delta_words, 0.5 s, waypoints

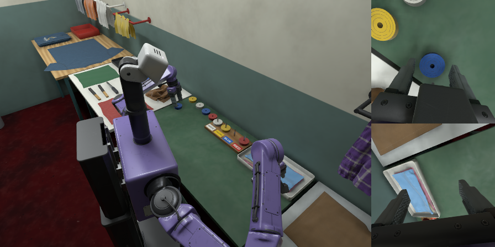R 281 703 519, 28 94 20, -85 34 -41, 93. L -77 843 1260, 19 98 -9, -40 0 -92, 66. Base. Camera 887, -2 63 78, 100 3 0

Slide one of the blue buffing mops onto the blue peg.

R down 1 tipaway 0 L down 26 tipaway 0 close 3 B500500500
